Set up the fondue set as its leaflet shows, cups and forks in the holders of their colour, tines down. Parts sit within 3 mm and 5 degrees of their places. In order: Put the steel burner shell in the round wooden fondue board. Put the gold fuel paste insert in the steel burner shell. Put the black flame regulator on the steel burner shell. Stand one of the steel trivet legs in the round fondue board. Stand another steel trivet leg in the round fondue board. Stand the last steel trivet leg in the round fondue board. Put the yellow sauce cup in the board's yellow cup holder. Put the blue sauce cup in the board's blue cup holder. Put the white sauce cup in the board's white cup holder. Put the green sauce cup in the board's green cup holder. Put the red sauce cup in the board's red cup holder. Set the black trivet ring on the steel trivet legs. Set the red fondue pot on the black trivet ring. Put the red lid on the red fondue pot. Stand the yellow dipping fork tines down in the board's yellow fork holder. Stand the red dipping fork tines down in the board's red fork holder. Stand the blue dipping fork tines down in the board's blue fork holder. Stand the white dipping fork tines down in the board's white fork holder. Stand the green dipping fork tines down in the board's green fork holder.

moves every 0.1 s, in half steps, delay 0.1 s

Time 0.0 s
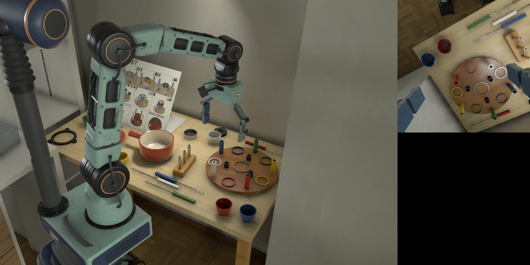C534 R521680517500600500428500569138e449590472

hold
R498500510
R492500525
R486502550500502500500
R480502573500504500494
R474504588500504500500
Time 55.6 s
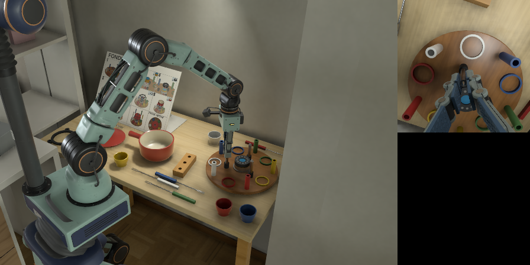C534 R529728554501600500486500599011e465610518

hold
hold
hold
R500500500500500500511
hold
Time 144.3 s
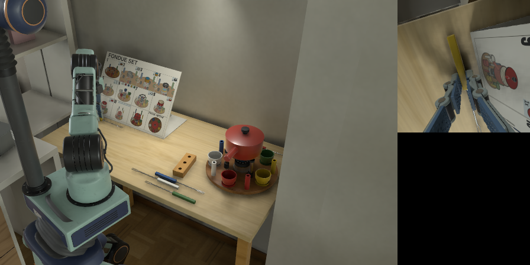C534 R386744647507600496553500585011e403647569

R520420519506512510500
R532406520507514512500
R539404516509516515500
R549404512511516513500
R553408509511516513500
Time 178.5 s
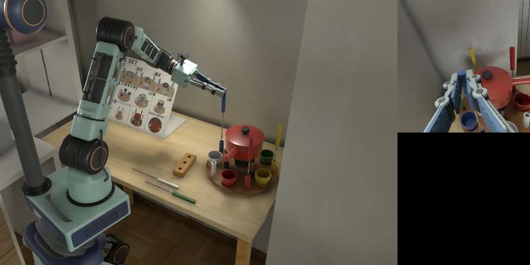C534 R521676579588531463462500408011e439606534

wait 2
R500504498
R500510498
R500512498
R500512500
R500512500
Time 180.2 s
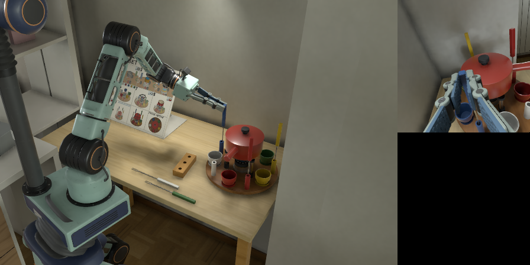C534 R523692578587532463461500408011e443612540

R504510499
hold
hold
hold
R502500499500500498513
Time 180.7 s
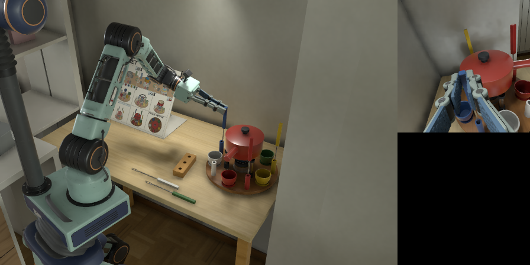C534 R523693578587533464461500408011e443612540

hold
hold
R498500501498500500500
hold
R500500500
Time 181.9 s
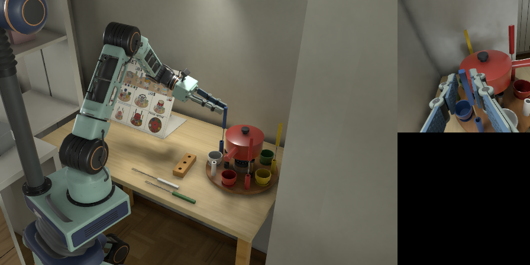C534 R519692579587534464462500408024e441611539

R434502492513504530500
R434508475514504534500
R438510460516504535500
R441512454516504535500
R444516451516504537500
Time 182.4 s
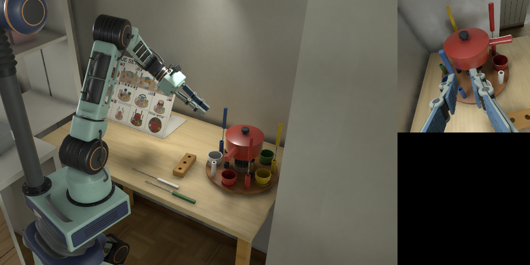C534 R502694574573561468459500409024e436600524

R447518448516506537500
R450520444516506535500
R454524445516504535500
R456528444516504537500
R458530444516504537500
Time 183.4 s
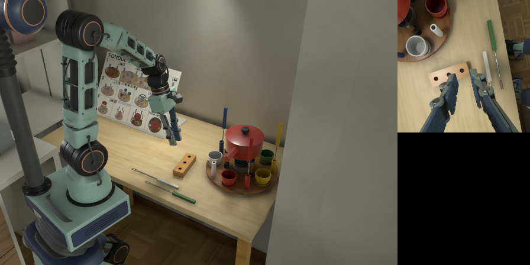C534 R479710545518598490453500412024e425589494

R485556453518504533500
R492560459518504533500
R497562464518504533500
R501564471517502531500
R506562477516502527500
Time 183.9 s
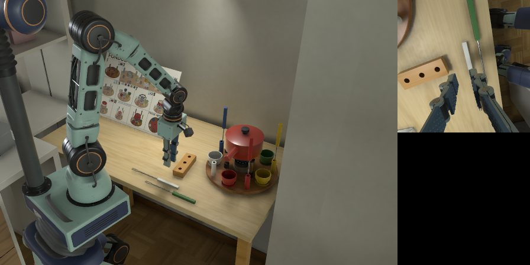C534 R476726534486599508449500414024e439592497

R509554482514502520500
R507540487507500512500
R503522495503500505500
hold
hold
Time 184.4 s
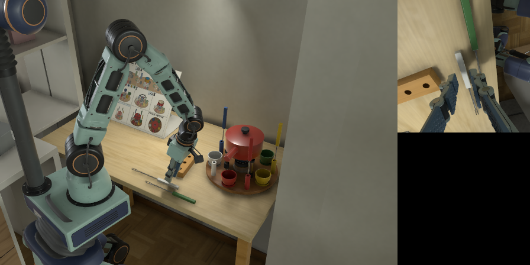C534 R477737530473595516449500414024e453597498

R500500500
hold
R500506500
R500514500
R498524500500502500500
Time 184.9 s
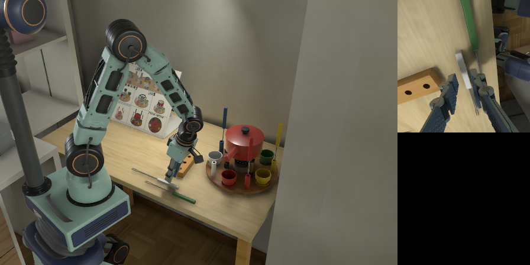C534 R477738530474595516449500414024e454597498

R498534500
R500534498
R500526498
R498516500
hold
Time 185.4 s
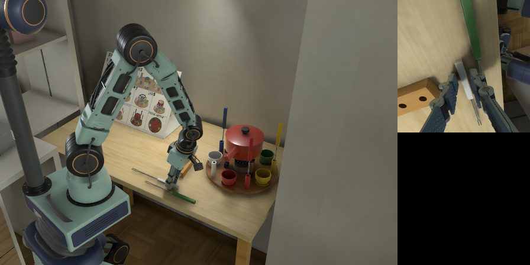C534 R477745530473595516448500415024e460601500

hold
R500502500500500500490
R500502500500500500490
R500502500500500500490
R500500500500500500482
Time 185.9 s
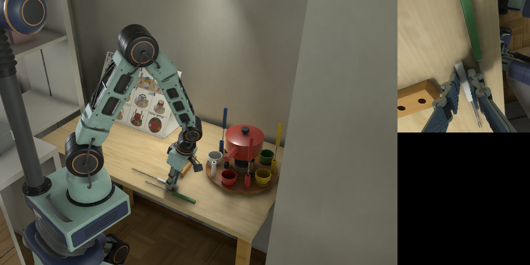C534 R477746530474595516448500415014e460601500

hold
hold
hold
hold
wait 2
R502484500499500498500
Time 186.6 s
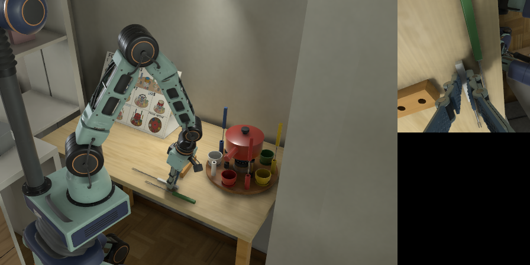C534 R477745530474595516448500415011e460601500

R506464501497500495500
R517440504491500487500
R533422508485500478500
R540408512482500473500
R542406513481500470500
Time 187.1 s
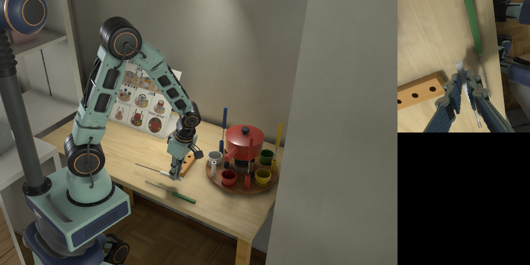C534 R482731531486599508448500415011e441593498

R542410513479502468500
R542412514479502468500
R537416515479500468500
R537422515479500468500
R535428517479500468500
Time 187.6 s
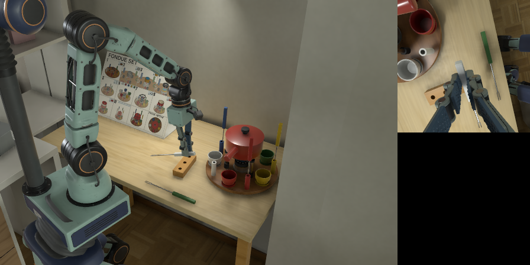C534 R493707535516598490447500415011e426589494

R533434516479500468500
R529440515479500468500
R527446515481500468500
R527454517481500468500
R525458516479500468500
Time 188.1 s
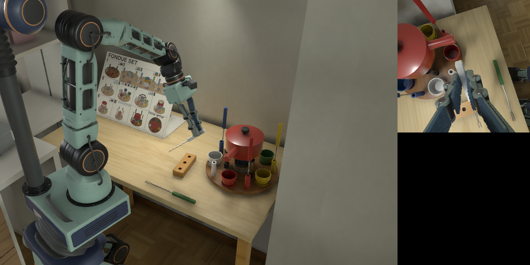C534 R501690539543586473447500415011e425589496

R521464515479502468500
R519470515479502468500
R517478515479500468500
R517484513479500468500
R516488512479500468500
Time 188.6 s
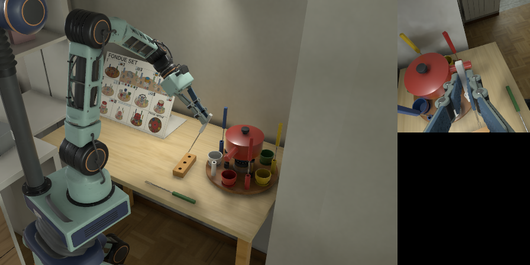C534 R507681543566563458446500416011e430592506

R514494512479500468500
R512500509481500468500
R511504505482500471500
R515506499486500480500e524520537
R520506495492500490500
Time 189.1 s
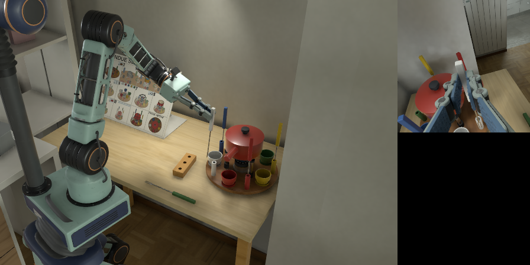C534 R510681546579534450446500416011e436598520

R514504493
R505500497
hold
hold
R500504500
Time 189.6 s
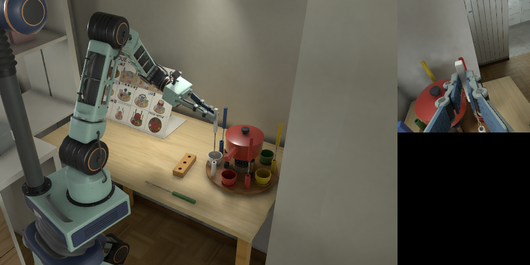C534 R513681545580531449446500416011e437598521

R500508500499500498500
R500512500
R500514500500500500500
R500514500
R500514500
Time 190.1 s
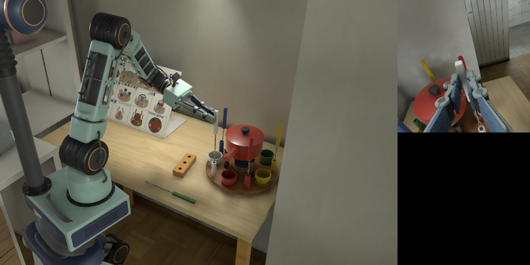C534 R513684545580530449446500416011e438600523

R500520500
R500528500
R500534500
R500536500
R503536497
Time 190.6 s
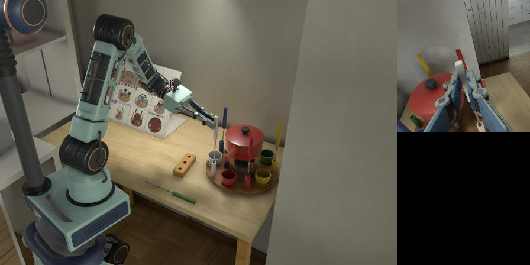C534 R513691545580530449446500416011e441603528

R507534496501500502500
R510526494
R510516494501500502500
R507510496
R503508497500500500500
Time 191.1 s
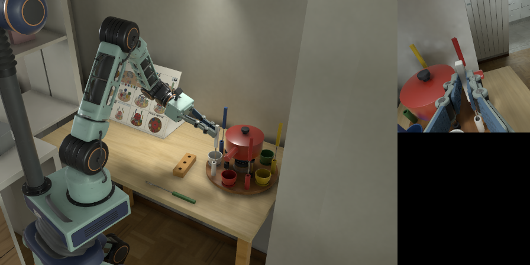C534 R515698544579533449446500416011e443605529

R500506498
hold
hold
R502500500
R502500500499500498513
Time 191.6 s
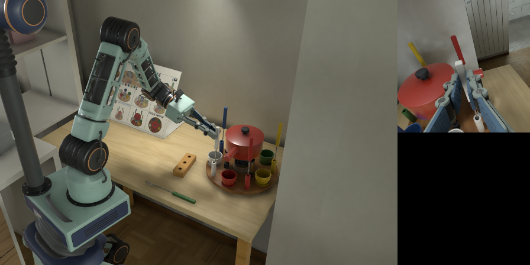C534 R515699544579533449446500416011e443605530

hold
hold
hold
hold
hold
R485494509
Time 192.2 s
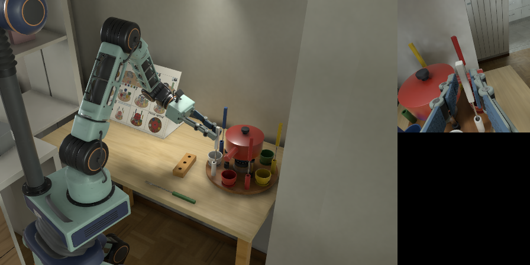C534 R515699544580532449446500416024e444605530

R471490516501500502500
R465492516508500510500
R465498510513500522500
R465500500518500529500
R467502494519500532500
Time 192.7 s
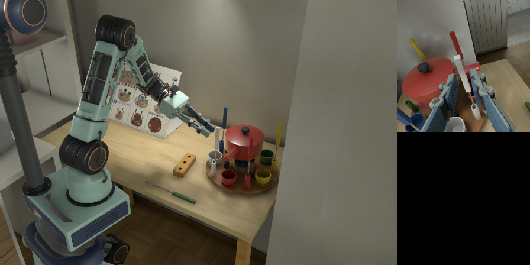C534 R507697547576544452446500416024e439600523

R468504486521500532500
R470506480521500532500
R473506475521500532500
R476508473520500534500
R478508474520500534500
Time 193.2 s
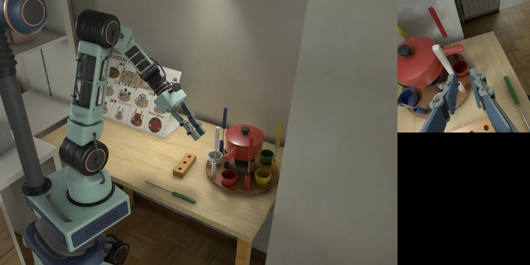C534 R499699542559572463447500415024e430592504

R480508472521500532500
R482512471519500532500
R482512471518500533500
R486512472520500534500
R487514470520500534500
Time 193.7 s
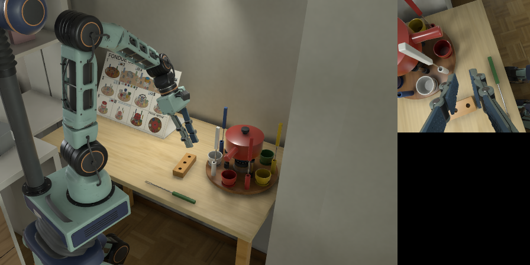C534 R494702534533592479447500415024e423589492

R489516470521498532500
R490518473519498532500
R491518471520500534500
R493520471520500534500
R494520474521498532500
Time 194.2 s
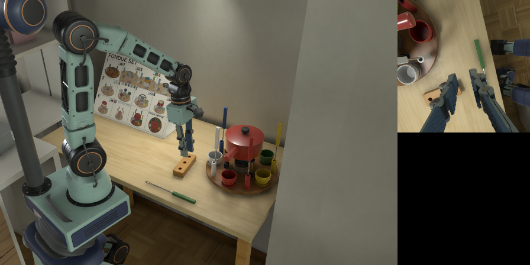C534 R491706526503600498447500415024e426589490

R496522474519498532500
R497526472519498532500
R499534469518500529500
R506554460510500519500
R514578450504500507500
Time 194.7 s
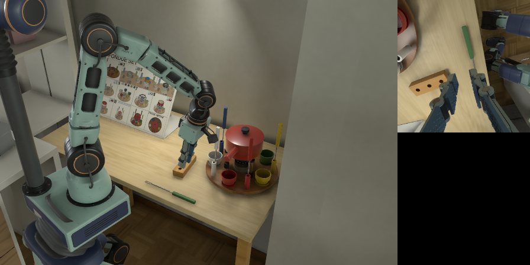C534 R490714518475596515448500415024e443593493

R521592456
R525586467
R521568481
R515544489
R507522496
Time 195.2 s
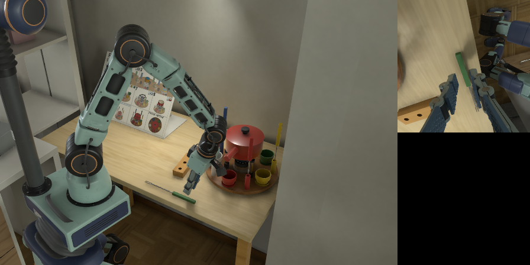C534 R495735509473595516448500415024e461600494

hold
R500500500
hold
R500502500
R500508500
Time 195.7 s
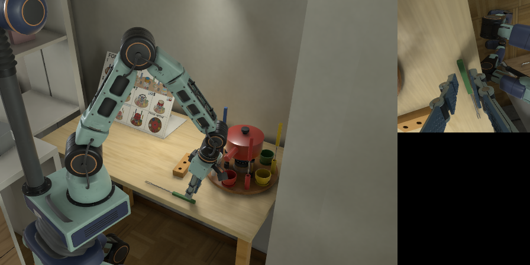C534 R496737509474595516448500415024e461601494

R500518502
R500530502
R500536502
R500530500500498500500
R500520500
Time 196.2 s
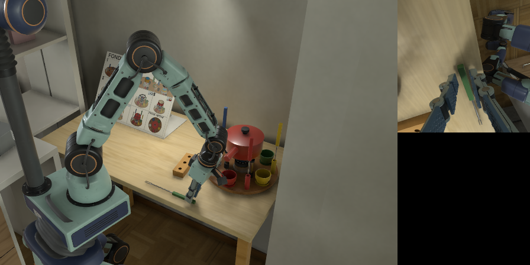C534 R496744509474595516448500415024e467604495

R500510500
hold
R500502500500500500490
R500502500500500500490
R500502500500500500490
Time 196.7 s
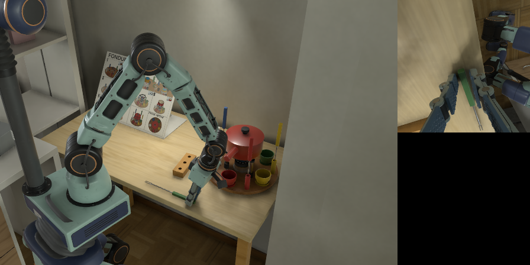C534 R496745509474595516449500414023e467605495

R498500500500500500481
hold
R500500500
hold
hold
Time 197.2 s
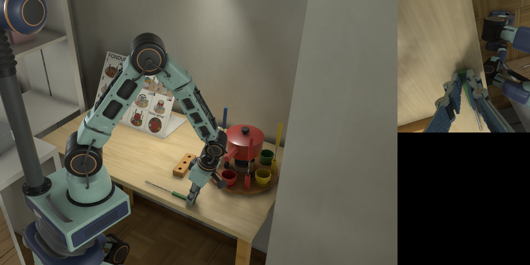C534 R496746509474595516449500414011e467605495

hold
hold
R501484502
R502466509499500498500
R505444528494500492500
R509432548491500485500
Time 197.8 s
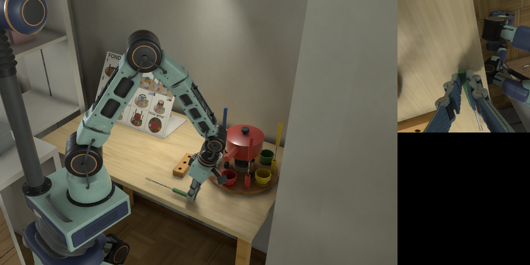C534 R497739512477596514449500414011e461601496

R510422560488500483500
R511418565488502481500
R512418567488502481500
R514420567488500481500
R514420569488500483500
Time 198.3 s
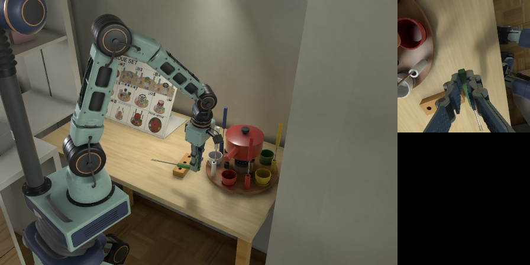C534 R500717529495600503448500415011e441593499

R516420570488500481500
R518424568488500481500
R519424571488500481500
R521424573488500481500
R523426574487500478500
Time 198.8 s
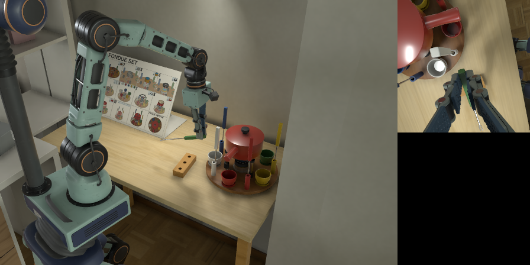C534 R505695548514599491448500415011e434592501

R527430573487500478500
R533432576485500478500
R537436573485502476500
R542438572486500474500
R552440573484500473500
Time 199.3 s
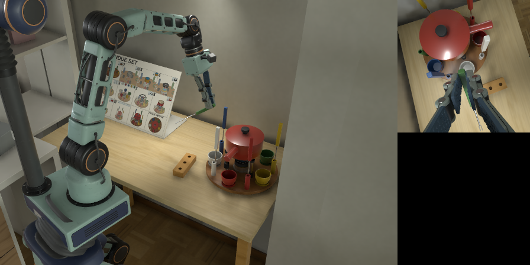C534 R514676568534591478447500415011e438596514

R561448571482500471500
R567460562481500468500
R571468553480500466500
R572484541479500468500
R571494528479500468500
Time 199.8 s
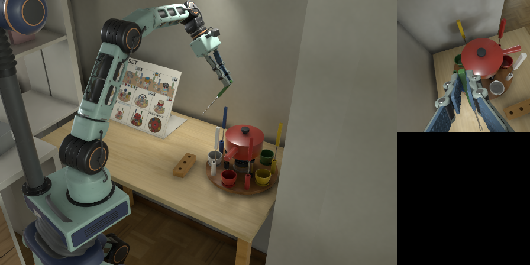C534 R531665584557573463446500416011e445609536

R568506515480498466500
R565516506480498466500
R558524498479500468500
R554532491479500470500
R549538483480498472500
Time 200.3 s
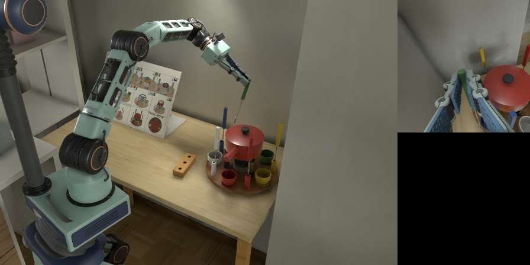C534 R548669586575545451446500416011e447622548

R547540479483498475500
R540532479490500483500
R532524481494500492500
R517512488499500498500
R505504495
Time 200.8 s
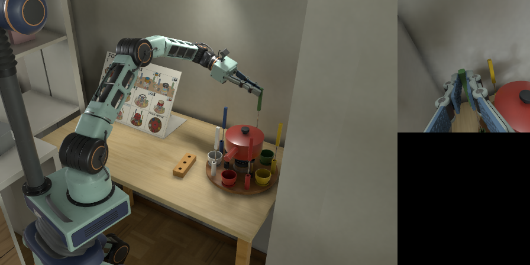C534 R557677581580530449446500416011e449628552

hold
hold
R500506498
R500510498
R500512500
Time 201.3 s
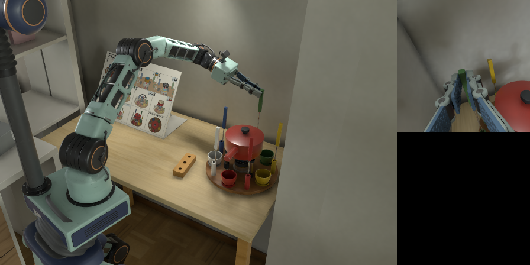C534 R557678581580530449446500416011e449628552

R500512502
R500512500
R500514500
R500520500
R500530500
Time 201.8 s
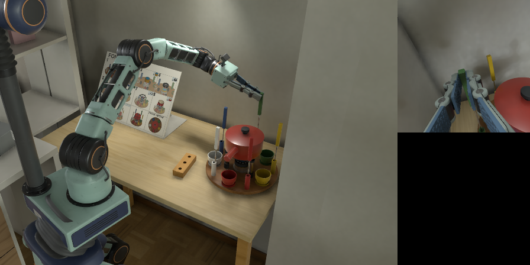C534 R557682581580530449446500416011e449629553

R500536500
R500536500
R502534499500500502500
R507534496
R510526494501500502500
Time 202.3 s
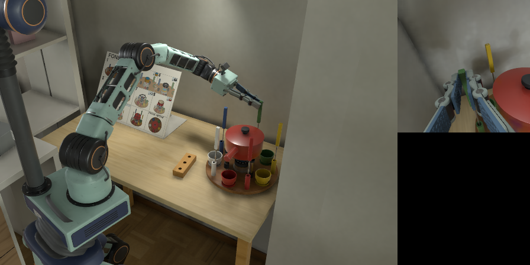C534 R558691581580531448446499416011e451633555

R508516494
R505510495501500502500
R503510497500500500500
hold
hold
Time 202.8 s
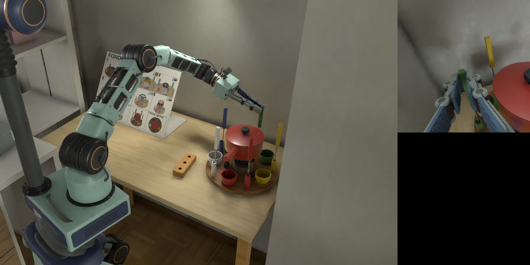C534 R559694580580533449446500416011e452634555

R502500499
hold
R502500499499500498513
hold
hold
R498500501500500500500
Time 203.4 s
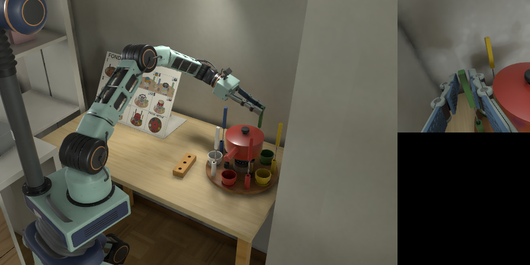C534 R559694580580532449446500416024e452634555

hold
R500500500
hold
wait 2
R488496507
R475488517500500500521
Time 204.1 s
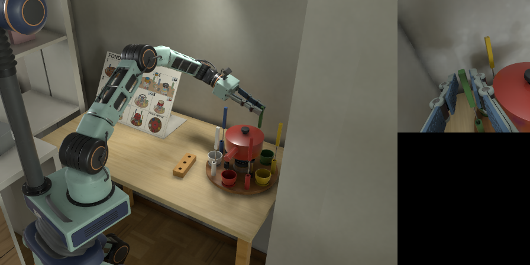C534 R558694580580532449446500416024e451634555

R460470527
R451452531500500500540
R449440533500500500537
R453442532500500500535
R463454524
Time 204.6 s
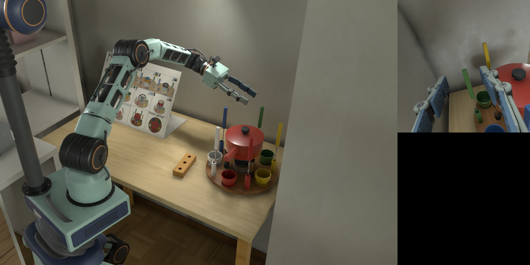C534 R546682588580532449446500416073e444629555

R475470517
R490486508
hold
hold
hold
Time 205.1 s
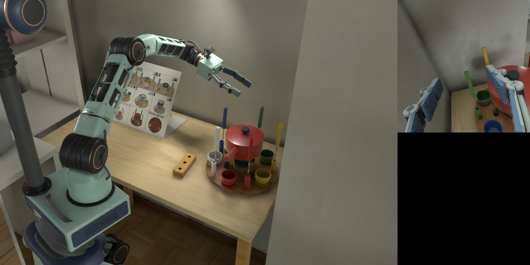C534 R543678591580532449446500416080e443628555

hold
hold
hold
hold
hold
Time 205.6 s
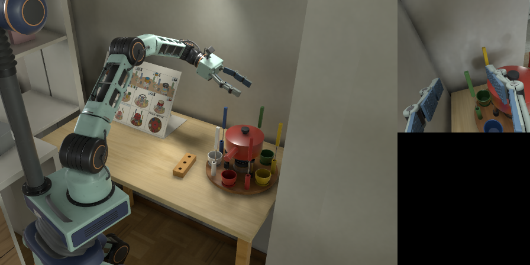C534 R543678591580532449446500416080e443628555

hold
hold
hold
hold
hold
